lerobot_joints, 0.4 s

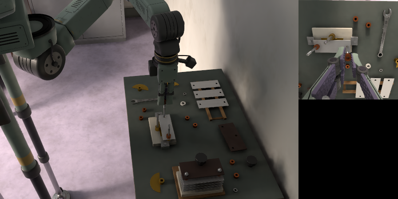R joints -37 107 77 125 68 91 -77, 549 -182 887, 0 0 -100, 24 97 0, 11. Torso joints 584. Base. Camera 260 -808 1528, 26 68 -69, 93 -36 -1
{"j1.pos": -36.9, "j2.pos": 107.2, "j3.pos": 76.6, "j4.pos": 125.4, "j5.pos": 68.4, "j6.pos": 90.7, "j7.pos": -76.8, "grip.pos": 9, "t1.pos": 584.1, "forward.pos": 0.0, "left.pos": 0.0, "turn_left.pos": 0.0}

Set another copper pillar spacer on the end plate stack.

{"j1.pos": -36.8, "j2.pos": 106.8, "j3.pos": 77.4, "j4.pos": 125.8, "j5.pos": 69.2, "j6.pos": 90.1, "j7.pos": -77.0, "grip.pos": 7, "t1.pos": 584.0, "forward.pos": -0.2, "left.pos": 0.0, "turn_left.pos": 0.0}
